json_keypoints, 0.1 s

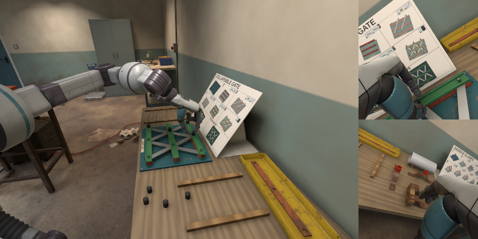R 629 -171 172, 0 0 -100, 100 0 0, 119, tips 21 -14 152, 30 130 154, 6 130 155. L 765 438 70, 8 2 -100, -94 -33 -8, 9, tips 21 -37 153, 23 -78 155, 9 -55 80. Camera 826 -196 424, -16 89 -43, 99 17 -2
{"right": {"points": [628.8, -170.6, 291.9, 559.3, -170.6, 171.9, 698.3, -170.6, 171.8], "thumb": [21.3, -13.6, 151.9], "index": [30.0, 129.6, 153.6], "middle": [5.7, 130.3, 154.5]}, "left": {"points": [755.3, 435.6, 189.6, 751.0, 433.2, 68.8, 778.5, 442.8, 71.2], "thumb": [21.5, -36.9, 153.0], "index": [23.5, -77.8, 154.9], "middle": [8.7, -55.3, 79.6]}}

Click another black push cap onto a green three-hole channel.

{"right": {"points": [629.3, -171.0, 291.4, 559.7, -171.0, 171.5, 698.7, -170.9, 171.3]}, "left": {"points": [738.6, 383.5, 191.6, 732.0, 380.6, 70.7, 763.4, 391.6, 73.3], "thumb": [21.6, -34.0, 153.0], "index": [23.1, -81.4, 154.8], "middle": [8.8, -54.3, 85.6]}}
